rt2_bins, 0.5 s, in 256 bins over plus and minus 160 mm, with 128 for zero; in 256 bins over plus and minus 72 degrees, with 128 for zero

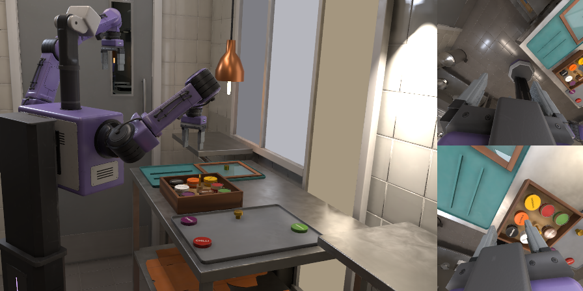R 508 -153 185, 0 0 -100, 11 -99 0, 61. L 498 309 472, 0 0 -100, 0 -100 0, 94. Base. Camera -774 -1154 561, 81 55 -22, 57 -82 4

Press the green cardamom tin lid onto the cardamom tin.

0 125 112 125 128 128 126 76 128 128 128 128 128 128 0 128 128 128
